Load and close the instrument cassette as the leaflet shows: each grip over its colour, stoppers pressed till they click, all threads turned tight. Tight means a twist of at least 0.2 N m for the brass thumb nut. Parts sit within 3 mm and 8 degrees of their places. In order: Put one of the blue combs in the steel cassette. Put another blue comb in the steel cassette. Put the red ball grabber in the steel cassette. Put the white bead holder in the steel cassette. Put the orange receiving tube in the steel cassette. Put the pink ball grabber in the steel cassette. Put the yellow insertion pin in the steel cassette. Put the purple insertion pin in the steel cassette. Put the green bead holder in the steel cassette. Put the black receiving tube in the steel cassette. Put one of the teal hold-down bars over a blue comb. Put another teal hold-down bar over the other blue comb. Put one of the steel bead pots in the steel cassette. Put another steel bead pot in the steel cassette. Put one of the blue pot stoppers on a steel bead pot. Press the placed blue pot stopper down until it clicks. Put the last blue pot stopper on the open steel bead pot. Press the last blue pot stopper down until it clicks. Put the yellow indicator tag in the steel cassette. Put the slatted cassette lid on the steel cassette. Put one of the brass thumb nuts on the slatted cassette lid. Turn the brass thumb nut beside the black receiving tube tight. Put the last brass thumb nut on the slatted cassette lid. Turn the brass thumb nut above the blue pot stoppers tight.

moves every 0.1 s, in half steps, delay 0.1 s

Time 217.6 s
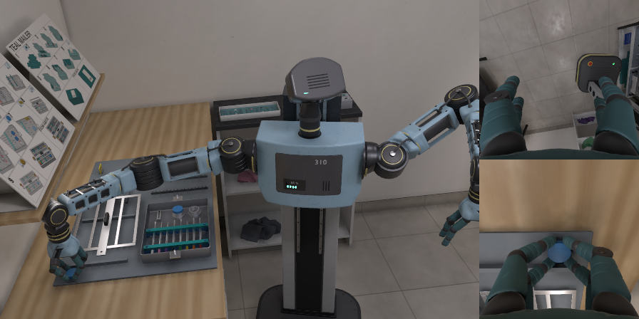C531 R361738496500600500400500491007t519489630i519512630m481514630r481487630e416689550 L642716489500600500401500517112t519566631i519434631m481434631r481566631e657652564

R518470502500498510500i500481491
R545458498499496520500
R581456497499494523500
R614462496498492518500
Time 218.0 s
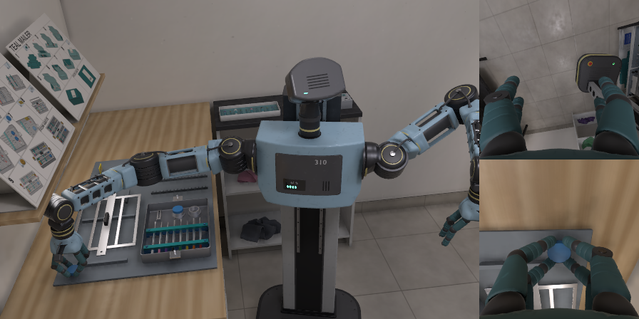C531 R364733496493600500401493490007t519489630i519512630m481514630r481487630e415687555 L642716489500600500401500517112t519566631i519434631m481434631r481566631e657652564

R637472497498492508500
R646478496500490500500
R647484495501490494500
R647486495502490492500
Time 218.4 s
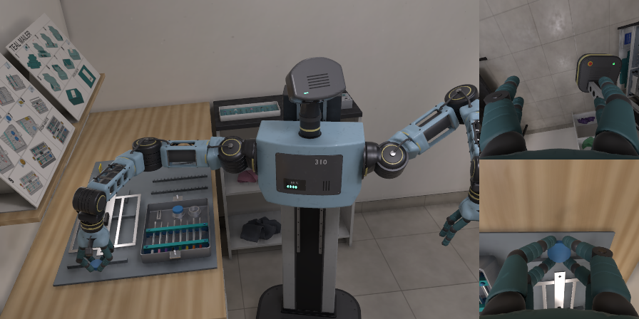C531 R388728495487599499402487484007t519489630i519512630m481514630r481487630e415681569 L642716489500600500401500517112t519566631i519434631m481434631r481566631e657652564

R646486493502490489500
R648486492502490489500
R648486492502490489500
R648486492502490492500
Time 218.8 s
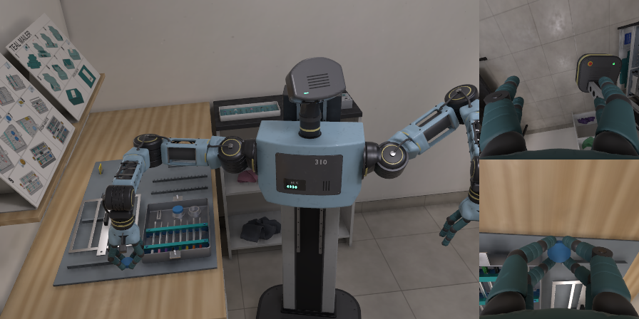C531 R411726494491600499403491479007t519489630i519512630m481514630r481487630e415680570 L642716489500600500401500517112t519566631i519434631m481434631r481566631e657652564

R646486493502490492500
R646486493502490492500
R646486493502490492500e498520445 Le500500500
R646486493502490492500
